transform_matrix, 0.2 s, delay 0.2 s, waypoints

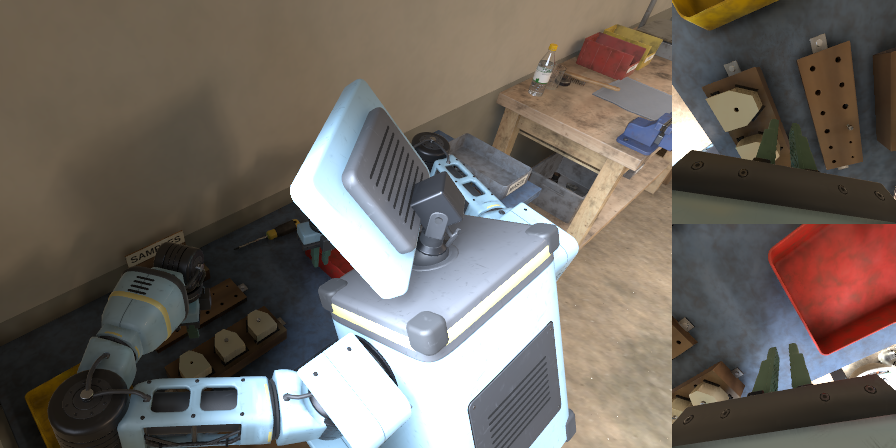R 421 -35 99, 0 0 -100, -30 -95 0, 15. L 446 301 83, -1 0 -100, 85 -52 -1, 17. Base. Camera -166 515 973, 52 -52 -68, -66 -75 7
right matrix: 0.953 -0.304 -0.003 0.421 -0.304 -0.953 0.004 -0.035 -0.005 -0.003 -1.000 0.099; gripper: 0.015
left matrix: 0.523 0.852 -0.010 0.446 0.852 -0.523 0.002 0.301 -0.003 -0.009 -1.000 0.083; gripper: 0.017
base: 0.000 0.000 0.000

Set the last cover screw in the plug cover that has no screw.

right matrix: 0.952 -0.305 -0.004 0.421 -0.305 -0.952 0.008 -0.035 -0.006 -0.007 -1.000 0.098
left matrix: -0.099 0.995 -0.007 0.490 0.995 0.099 0.004 0.274 0.005 -0.006 -1.000 0.083
